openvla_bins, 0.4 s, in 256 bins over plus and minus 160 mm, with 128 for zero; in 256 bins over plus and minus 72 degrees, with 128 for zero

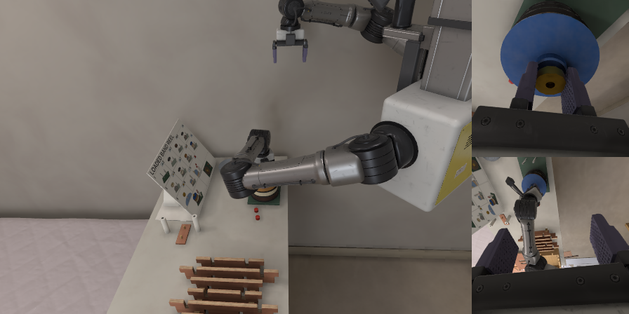R 197 -364 1160, 7 83 56, 99 0 -12, 94. L 116 66 1350, 12 80 59, 95 -26 16, 33. Base. Camera 987, -12 -80 -59

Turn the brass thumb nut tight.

128 128 128 128 128 128 255 128 128 128 128 128 128 116 128 128 128
